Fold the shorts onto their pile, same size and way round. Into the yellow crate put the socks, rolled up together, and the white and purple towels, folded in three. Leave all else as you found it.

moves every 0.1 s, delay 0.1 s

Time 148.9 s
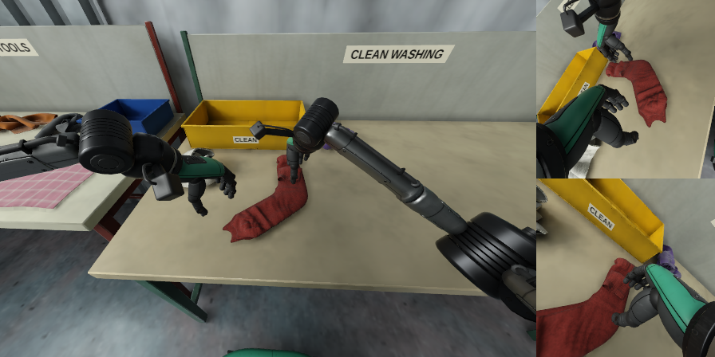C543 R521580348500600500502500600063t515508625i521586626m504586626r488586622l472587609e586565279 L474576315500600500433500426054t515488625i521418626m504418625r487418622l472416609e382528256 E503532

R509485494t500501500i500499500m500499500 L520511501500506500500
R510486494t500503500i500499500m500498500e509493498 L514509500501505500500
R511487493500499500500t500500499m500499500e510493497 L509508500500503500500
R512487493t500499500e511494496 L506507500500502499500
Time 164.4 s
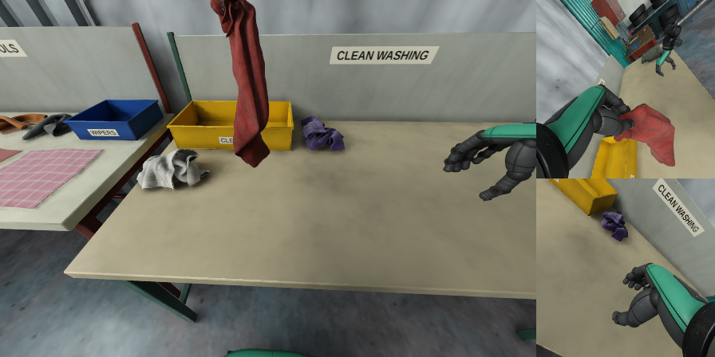C543 R598556311500600500495500600059t515510624i521584626m504584626r488585622l472587609e627510207 L489493339529595507408530476003t515464626i522446627m503446627r487452622l472451609e412507283 E503532

L483499499e493503497 B501484501
L483498500 B501483500
L483501501 B500483500
L484500501 B500483500
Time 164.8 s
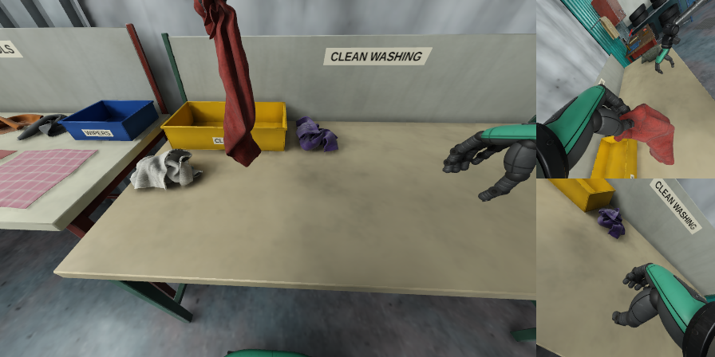C543 R598556311500600500495500600059t515510624i521584626m504584626r488585622l472587609e627510207 L482494339529595507408530476003t515464626i522446627m503446627r487452622l472451609e409509281 E503531

L482499500 B500482500
L481499500 B501481500
L482499501 B500482500
L483499501 B500482500
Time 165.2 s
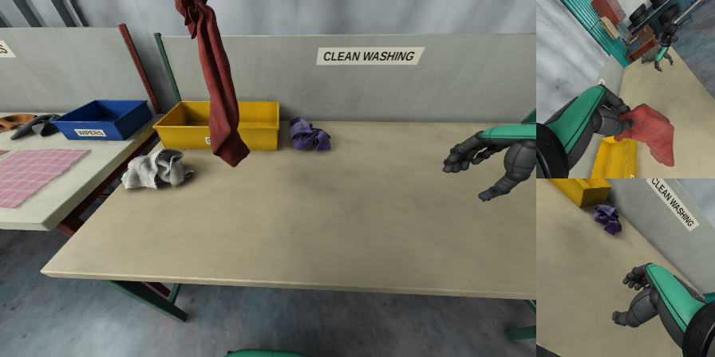C543 R598556311500600500495500600059t515510624i521584626m504584626r488585622l472587609e627510207 L475493339529595507408530476003t515464626i522446627m503446627r487452622l472451609e406510280 E503532

L481500501 B500482500
L481499499 B501481500
L482499500 B501481501
R500500500 L482499501e494499494 B501481500
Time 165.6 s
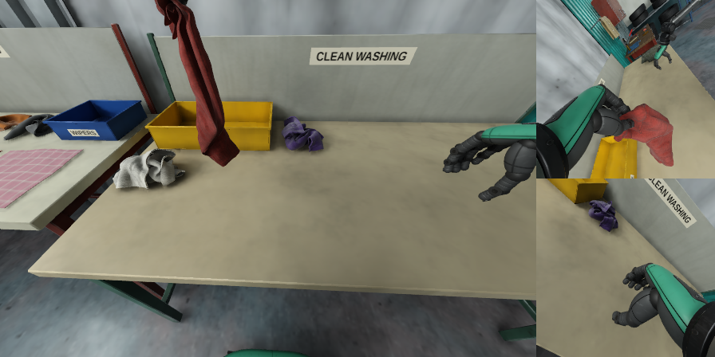C543 R598556311500600500495500600059t515510624i521584626m504584626r488585622l472587609e627510207 L468493340529595507408530476003t515464626i522446627m503446627r487452622l472451609e404511279 E503531

L482500501 B500482500
L482499500 B500482500
L482499499 B500483500
L482499500 B501483500
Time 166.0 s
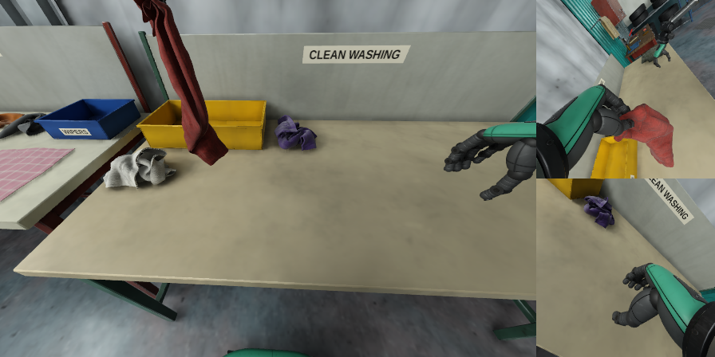C543 R598555311500600500495500600059t515510624i521584626m504584626r488585622l472587609e627510207 L460493339529595507408530476003t515464626i522446627m503446627r487452622l472451609e401510277 E503532

L483500501 B500483500
L483500501 B500483501
L485500500 B500484500
L485499500 B501484500
